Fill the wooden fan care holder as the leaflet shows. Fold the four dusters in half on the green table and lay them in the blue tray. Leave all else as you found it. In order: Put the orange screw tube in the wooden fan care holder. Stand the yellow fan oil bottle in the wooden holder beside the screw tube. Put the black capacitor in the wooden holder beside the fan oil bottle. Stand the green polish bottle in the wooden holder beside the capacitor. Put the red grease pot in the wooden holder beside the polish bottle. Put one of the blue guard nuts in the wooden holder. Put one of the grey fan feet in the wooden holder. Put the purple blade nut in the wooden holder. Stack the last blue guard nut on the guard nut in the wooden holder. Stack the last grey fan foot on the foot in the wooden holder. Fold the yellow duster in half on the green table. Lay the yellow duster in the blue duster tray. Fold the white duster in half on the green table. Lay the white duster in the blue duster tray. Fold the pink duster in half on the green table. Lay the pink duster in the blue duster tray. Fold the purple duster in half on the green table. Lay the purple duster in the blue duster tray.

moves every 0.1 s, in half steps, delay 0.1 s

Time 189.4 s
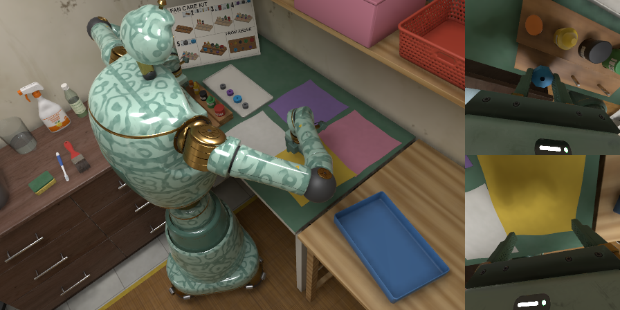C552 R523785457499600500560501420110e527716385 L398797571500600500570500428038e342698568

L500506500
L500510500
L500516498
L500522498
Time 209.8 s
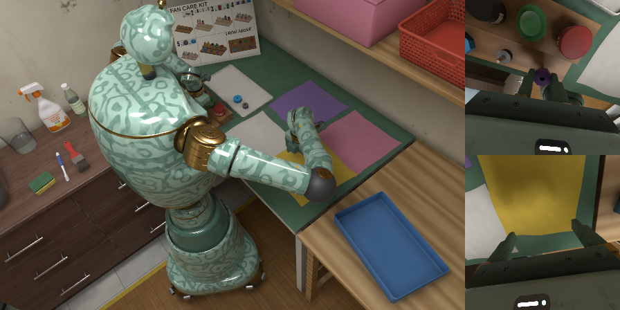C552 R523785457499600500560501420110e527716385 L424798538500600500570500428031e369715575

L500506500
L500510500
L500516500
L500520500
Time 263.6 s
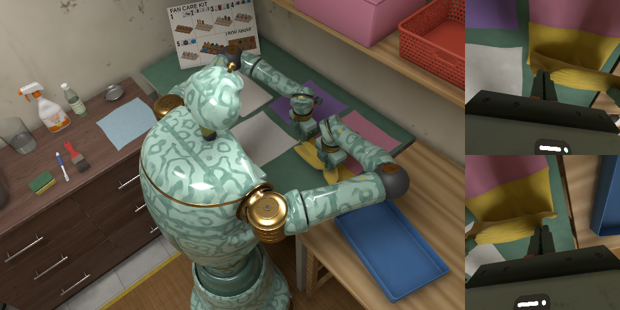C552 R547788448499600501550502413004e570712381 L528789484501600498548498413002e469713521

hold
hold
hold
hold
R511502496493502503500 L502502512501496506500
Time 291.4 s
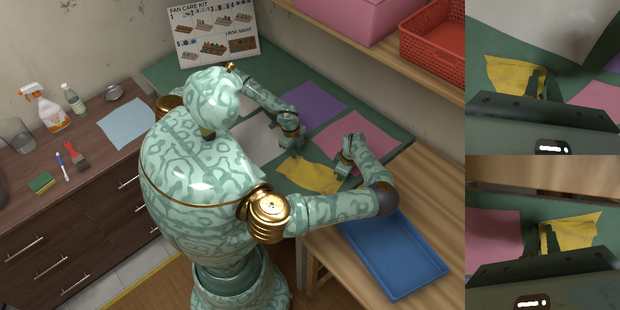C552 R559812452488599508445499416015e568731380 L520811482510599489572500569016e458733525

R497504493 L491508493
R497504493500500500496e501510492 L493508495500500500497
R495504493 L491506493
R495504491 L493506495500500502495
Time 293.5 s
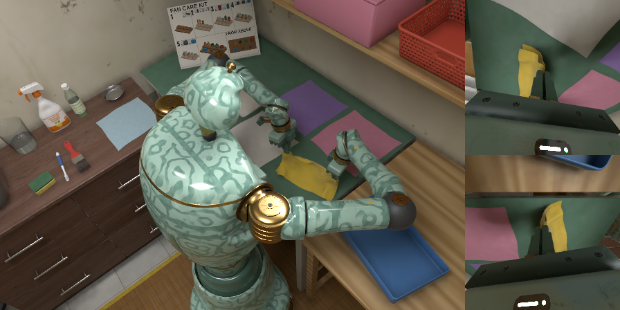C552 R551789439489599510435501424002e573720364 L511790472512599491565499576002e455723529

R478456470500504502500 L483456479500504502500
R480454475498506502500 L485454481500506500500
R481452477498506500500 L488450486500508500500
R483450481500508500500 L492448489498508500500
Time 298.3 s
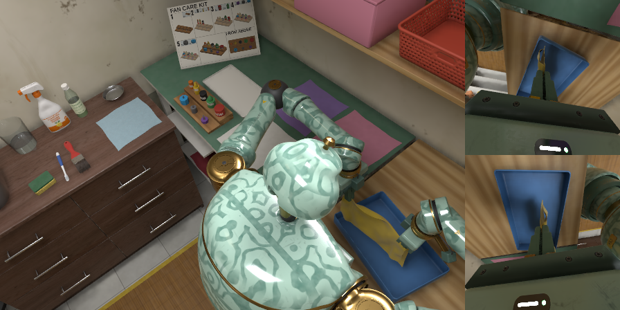C552 R586767363491599512420500439002e619710290 L555768403508599488581500558002e505709466

R480514459500524500500 L519518481500530498500
R482514461500524500500 L515524484500520498500
R483518465500522502500 L508532489500510500500
R487528476498514502500 L503538496
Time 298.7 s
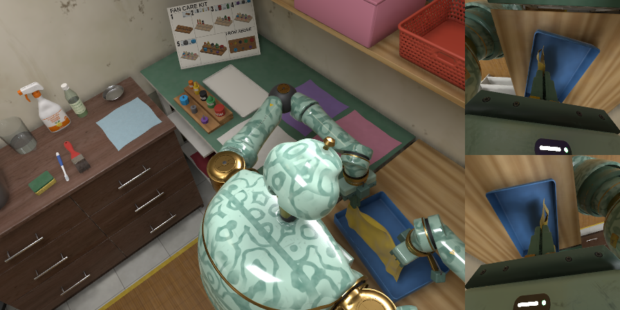C552 R582771354494599514411500455002e617713282 L559773400506599487590500543002e510711463

R494538487 L500542500500502500500
R499544496 L506542503
R504544501 L511538506
R511542506 L519534509
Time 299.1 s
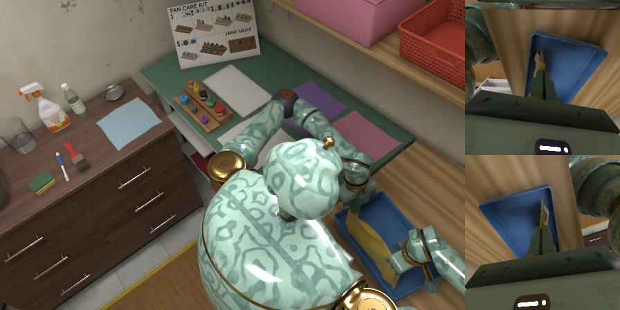C552 R581779352493599513409499458002e617717279 L560782400506599487591500542002e512716462

R521538511 L525532512
R526536512 L528532512
R530534513 L528530512
R530532513 L528530514
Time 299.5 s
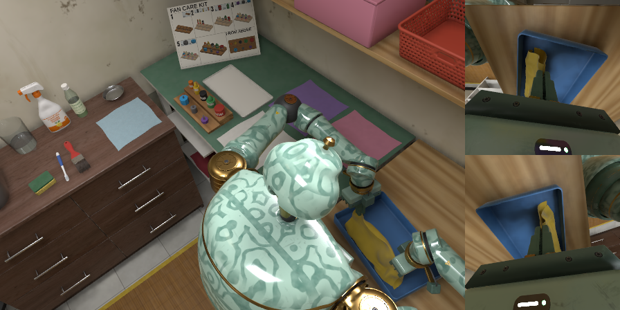C552 R586788354493599513409499458002e616721280 L566790402506599486591501542002e513720460

R530532513 L528530514500500498500
R530532515 L528532512
R530532515 L528530512
R530534515 L528530512
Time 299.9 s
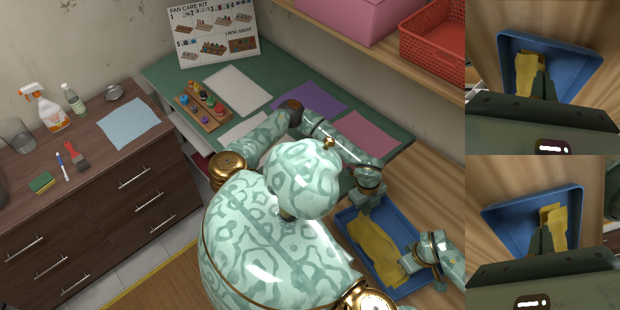C552 R593795357493599513409499458002e616724281 L572797405506599486591500542002e515724458

R532534513 L526530512
R530532513 L528530514
R528532514 L526530512
R526530512 L525530512
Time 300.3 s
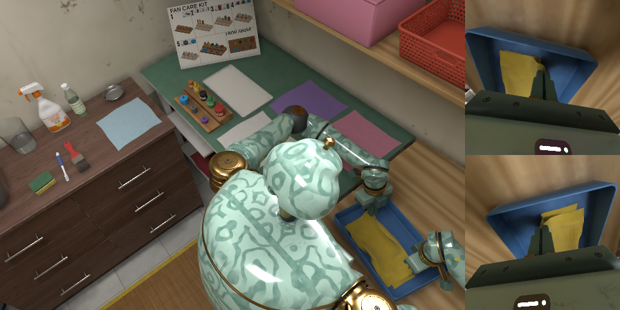C552 R600803360493599513409499458002e616727284 L578803408506599486591500542002e518728455

R525528510 L521526509
R517522507 L515520506
R511516506 L509514505
L504508503
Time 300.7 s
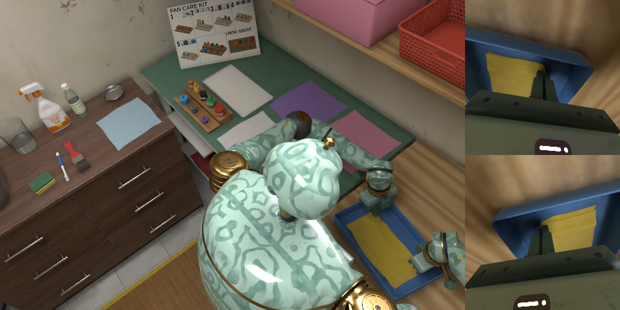C552 R604809362493599513409499458002e616730286 L583809410506599486591500542002e520731452

hold
hold
L500498500
R500500500
hold
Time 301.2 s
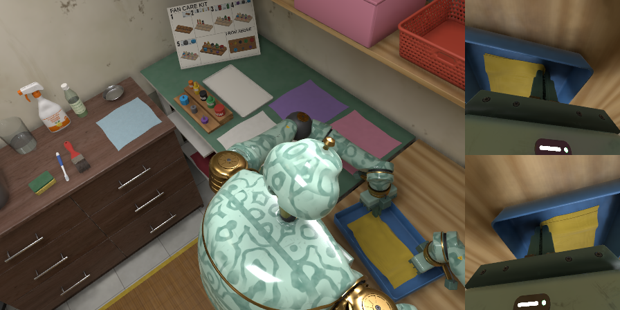C552 R605809362493599513409499458002e616730287 L583809410506599487591500542002e521732452

hold
R502500500500500498512 L502500500500500500512
R508500503500500498526 L508502503500500500526
R509500505 L510502503
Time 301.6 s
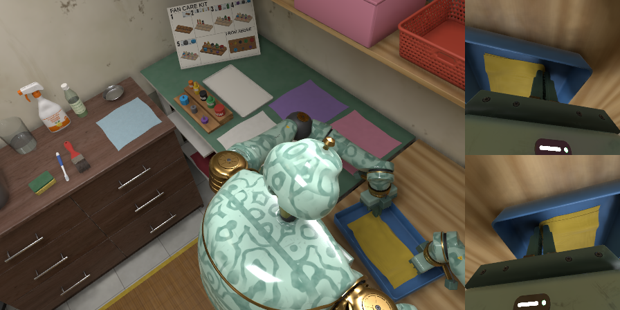C552 R605809362494599513409500458014e616730287 L583809410506599487591500542002e521732451

R509500505 L508500503
R506492503 L506490503
R504478501 L504476503
R500456498 L500456502
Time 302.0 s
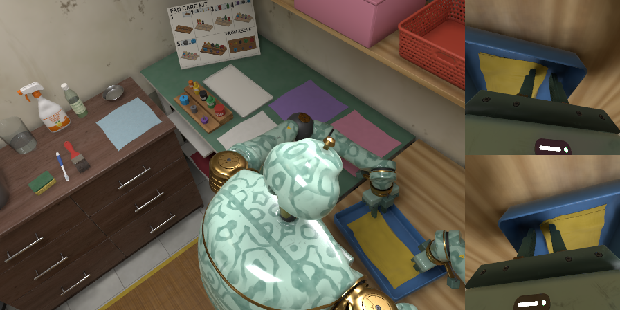C552 R607809363494599513409500458028e616730288 L585809411506599486591500542028e522732451

R499438496 L496440501
R497430495e504462484 L494430501
R492434499500500500503e505462495 L490432502500500500503
R476454515498496500500 L468452513502496502500
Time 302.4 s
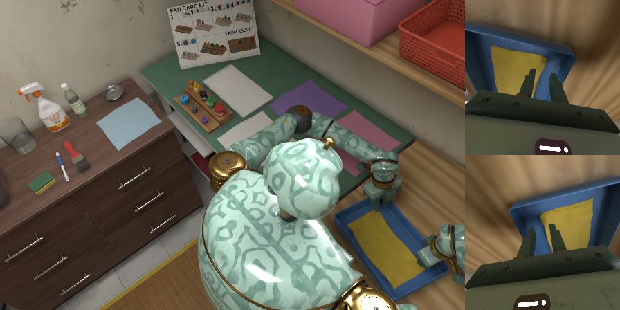C552 R607797363494599513409500458028e617724285 L585798412506599487591500542028e521725453

R455474530496492499504 L442474526502492502500
R444484538496490499500 L428484534504490503500
R443484540496490497500 L426486535504490503504
R446484538496490497500 L426486531503490505500
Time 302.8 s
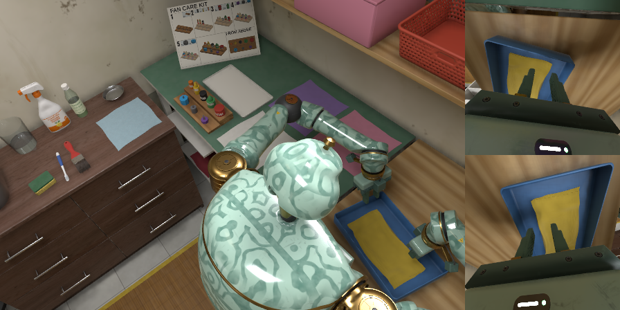C552 R599790368494599511411500454034e619721292 L574790416506599489589500546031e513719461

R446484538496490497503 L426484531504490503500
R444484538496492497500 L426484533504490503500
R444484538496490497500 L424486533503492505503
R446484538496490497500 L426486533503492505500
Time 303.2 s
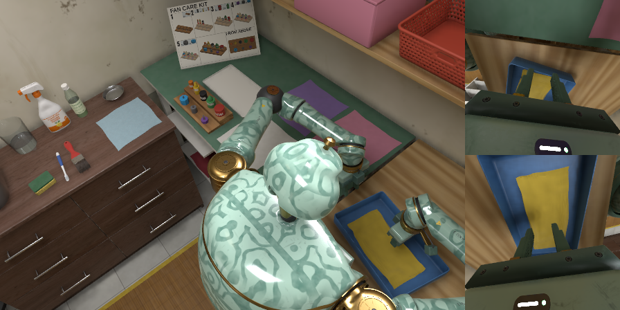C552 R587787377496600508415500448037e619720307 L559787423506599492585500553035e499716469

R446484538496490499503 L426484531503490505500
R446484538496490499500 L426484533506490503500
R448484537498492498500 L431486530506490503500
R466490521 L457492518
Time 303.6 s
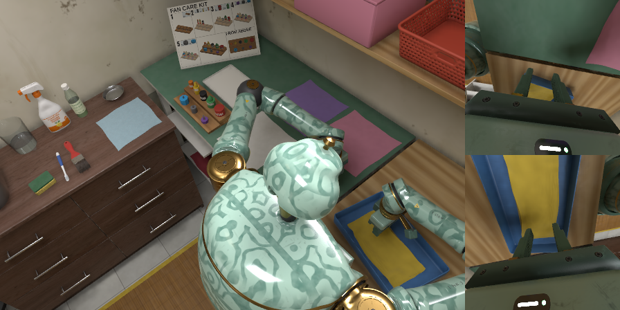C552 R576783385496600504419500441040e616718322 L543783430504600495581499558038e483713474

R489496506500498500500
L500500498
R502500498
hold
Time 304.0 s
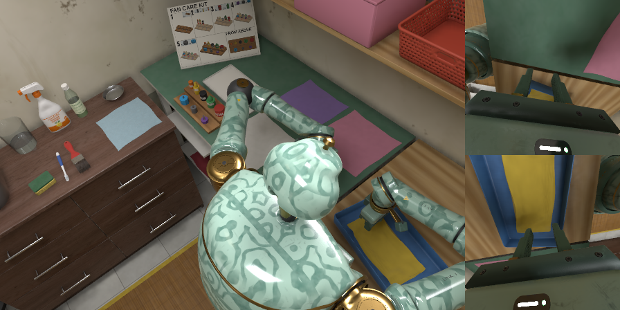C552 R571782388497600504420500440040e615717327 L538783433503600496580500560038e478712475

B500503500
L500498500 B500509500
B500516500
B500522500
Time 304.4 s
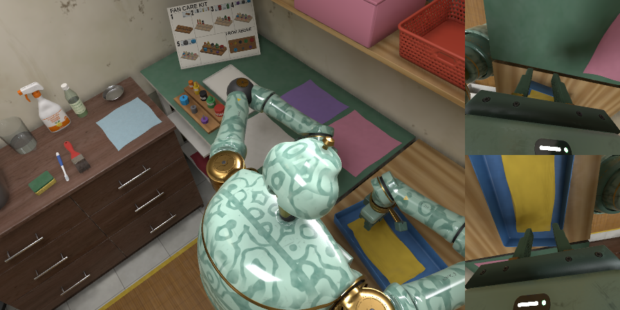C552 R570782390497600504420500440040e613717330 L536782434503600496580500560038e476712477

B500528500
B500534499
B501540499
B501545499
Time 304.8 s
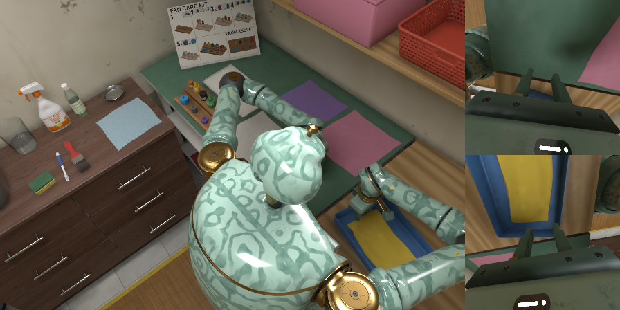C552 R564782398497600504420500440040e607717337 L530782443503600496580500560038e470712485

B500549500
B500552500
B501555500
B501557499
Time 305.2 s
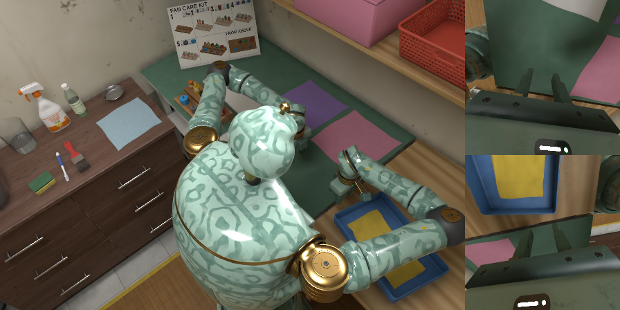C552 R551782415497600504420500440040e594717354 L517782460503600496580500560038e457712502

B500560499
B500561499
B501561500
B501560500
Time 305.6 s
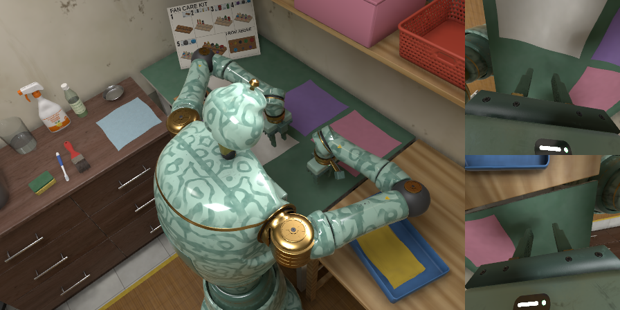C552 R536782436497600504420500440040e579717374 L502782481503600496580500560038e443712523

B500559499
B500557499
B500555500
B501551500
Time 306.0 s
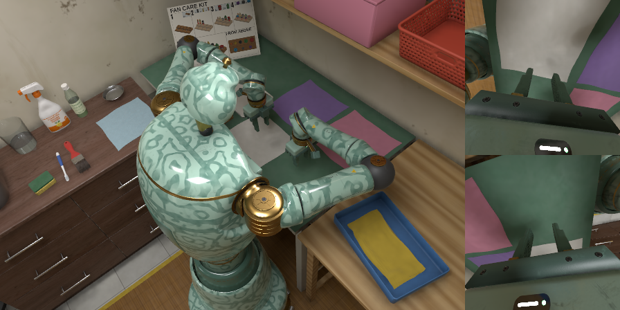C552 R521782456497600504420500440040e564717395 L487782501503600496580500560038e428712543

B501547499
B500543499
B500538500
B500533500
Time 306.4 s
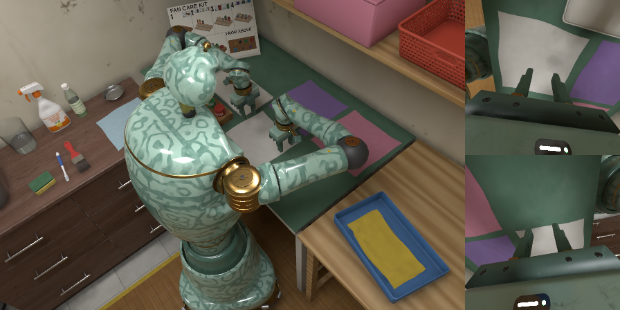C552 R509782473497600504420500440040e551717411 L475783518503600496580500560038e415712560

B500527500
B500520500
B500513500
B500507500
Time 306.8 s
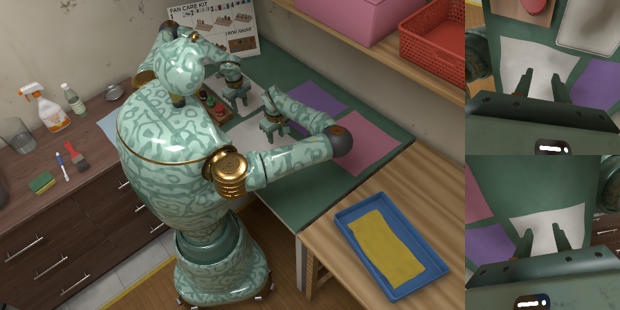C552 R501782483497600504420500440040e544717421 L467782528503600496580500560038e408712570

hold
hold
hold
R494532499 L496532499
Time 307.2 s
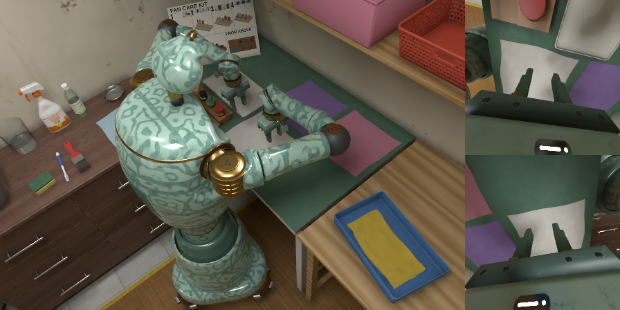C552 R500782484497600504420500440040e543717422 L466782529503600496580500560038e407712571

R490564500 L492564501502500500503
R490576500498502498500 L490576502502502502500
R490576499 L492574501
R488576498 L492576501
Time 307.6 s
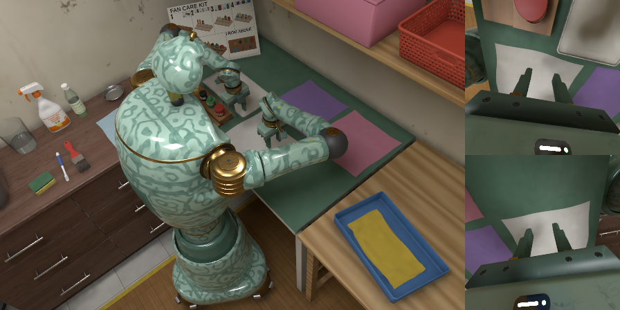C552 R498795484498600503419500441040e541726425 L465795529502600497581500559041e408719571

R490572499500500500500 L492572501502500500500
R494550499 L494550499
R496528499 L496526497
R498516500 L498516500
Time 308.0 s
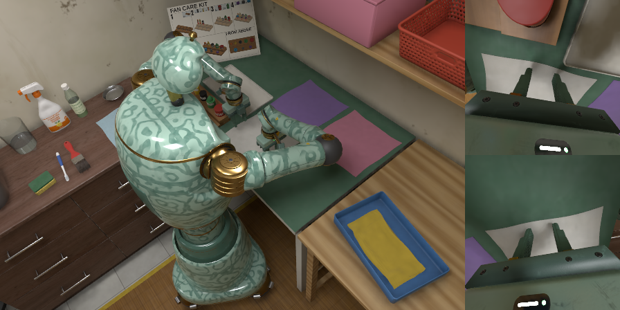C552 R497808484498600502419499441040e539733426 L464808529502600498581500559041e409725570

R500514498 L498514500
R500514498 L500514500
R500514500 L500514500
L500508500
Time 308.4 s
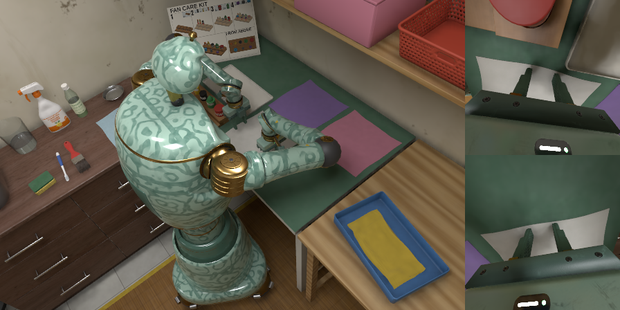C552 R497811484498600503419500441040e539735426 L464811529502600498581500559041e410727569

L500506500500500500497
R500506500
L500506500
hold
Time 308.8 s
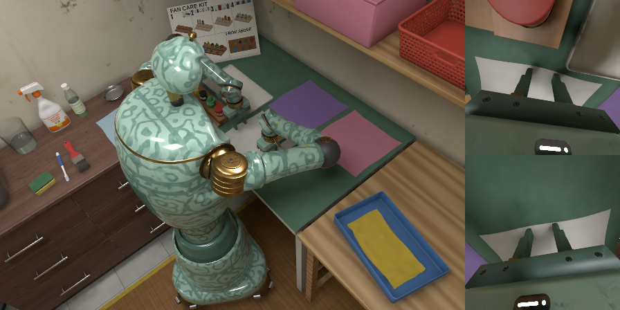C552 R497812484498600503419500441040e538735426 L464812529501600498581500559039e410727569

hold
R500504500500500500492 L500506500500500500493
hold
hold
hold
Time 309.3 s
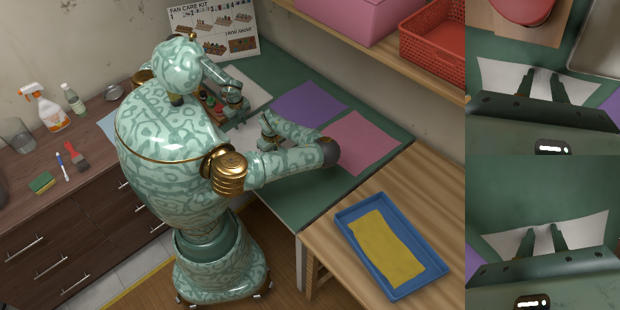C552 R497812484498600502419500441032e538735426 L464812529501600498581500559033e410727569

R500506502500500500496 L500506500498500500494
hold
hold
hold
R500506502500500500492 L500506500500502500493
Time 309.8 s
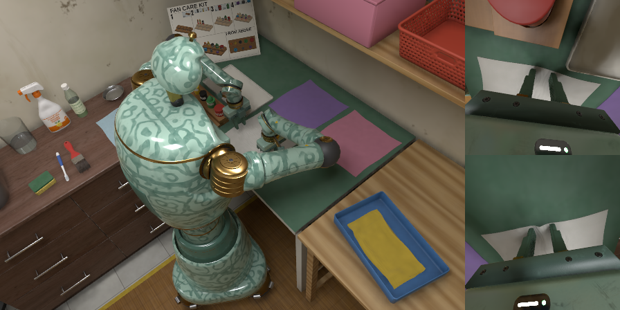C552 R497812484498600502419500441029e538735426 L464812529501600497581501559028e410727569

hold
L500506498500500500500
hold
R500506500500500500495 L500506498498500500495
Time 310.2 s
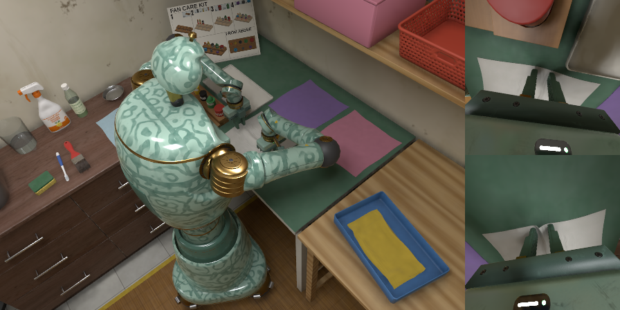C552 R497812484498600502419500441022e538735426 L464812529501600498581500559022e410727569

hold
hold
hold
R498506502500500500493 L500506500500500500494
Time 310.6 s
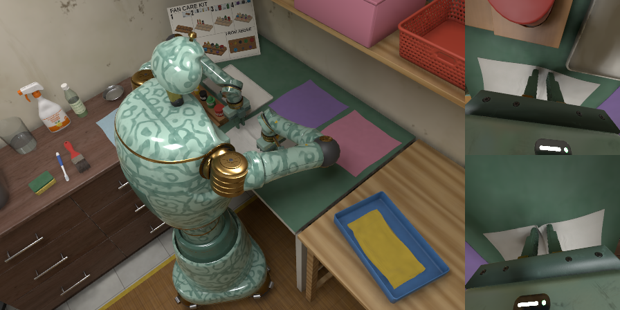C552 R497812484498600502419500441018e538735426 L464812529501600497581500559018e410727569

hold
L500506498
hold
R500506500502500502497 L500506498498500500497
L500506498498500500497
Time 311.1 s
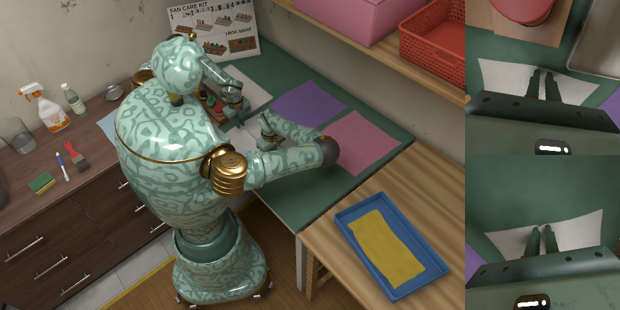C552 R496812484499600502419500441012e538735427 L464812529501600498581500559012e411727569

hold
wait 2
R500500500 L500500500500500500500
hold
hold
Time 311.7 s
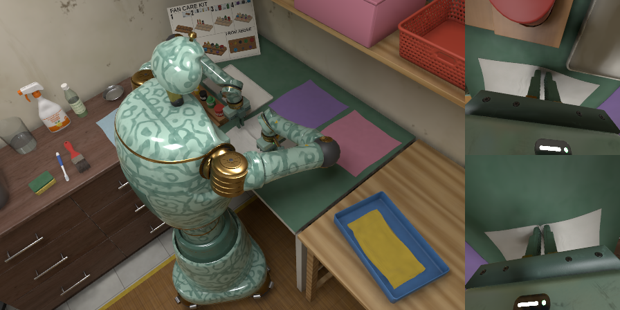C552 R496812484498600502419499441007e538735426 L464812529501600498581501559009e410727569

hold
hold
R500502500500500500503 L500496500
R500504500500500500495 L500490500500500500511
L500488500
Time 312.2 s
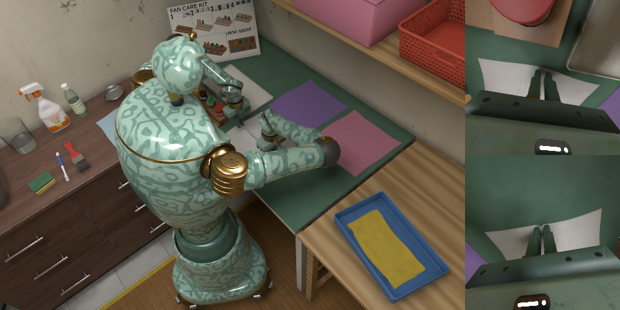C552 R496812484498600502419499441008e538735426 L464811529501600498581501559009e410727569

L500488500500500500518
L500490502
L500492502500500498509
R498500500 L498496502
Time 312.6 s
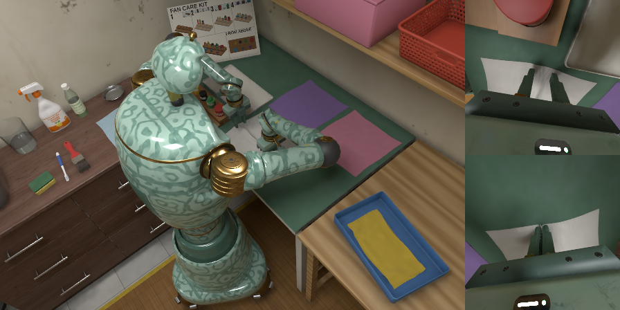C552 R497812484498600502419500441002e538735426 L464809529501600498581501559032e410726570

R498494500
R500490500 L500498500
R500488498
hold
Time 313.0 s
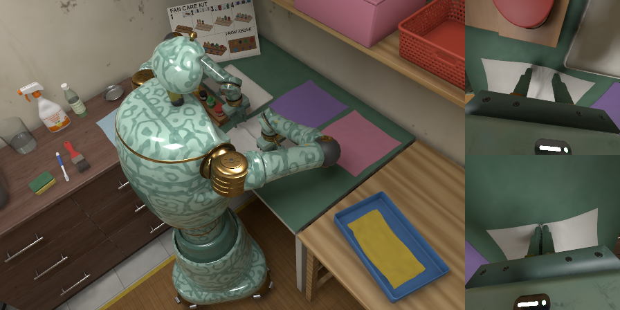C552 R497811484498600502419499441002e539735426 L464809530502600498581500559041e409725570

hold
hold
L498504498
L498510498500500500505
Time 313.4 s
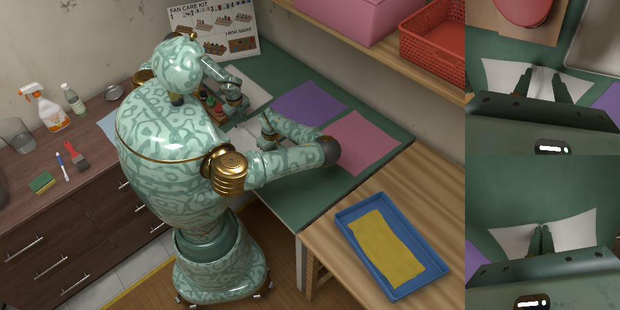C552 R497810484498600502419499441002e539734426 L464808530502600498581500559041e409725570

L500514498
L500516498
L498514498
L498510500
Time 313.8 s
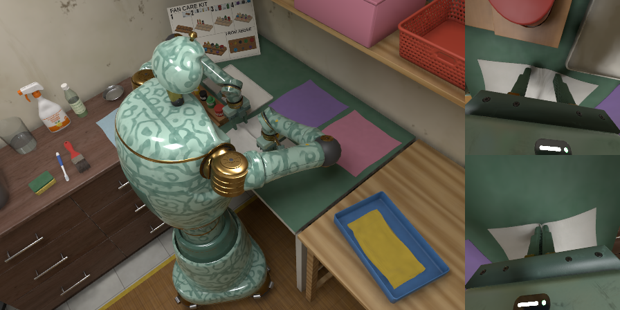C552 R497810484498600502419499441002e539734426 L464812529502600498581500559046e410727569

hold
L498506500500500500494
hold
L502506500
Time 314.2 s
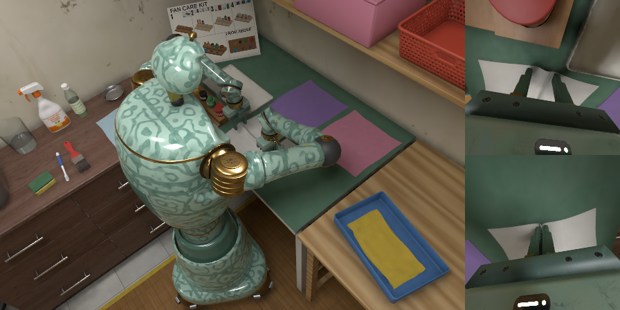C552 R496810484498600502419499441002e539734426 L464812529501600498581500559041e410727569

hold
L502506500500500500492
hold
L500506500500500498494
hold
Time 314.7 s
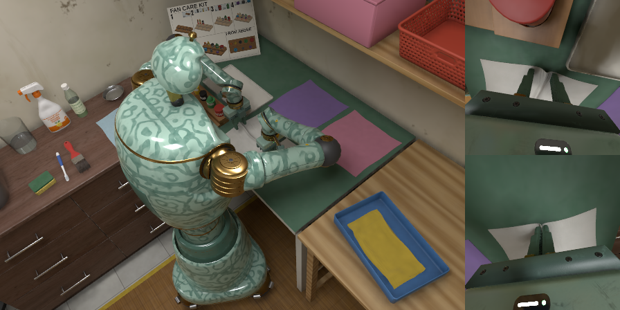C552 R496810484498600502419499441002e539734426 L464812529501600498581501559033e410727569

L500506498498500500493
hold
L502506500500500500495
hold
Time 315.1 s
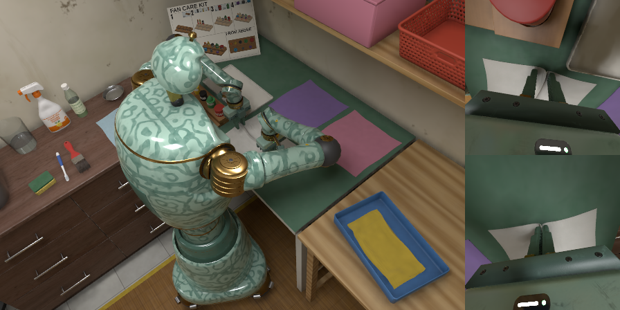C552 R496810484498600502419499441002e539734426 L464812529501600497581501559018e410727569

L500506498500502498493
hold
L500506498498500500497
hold
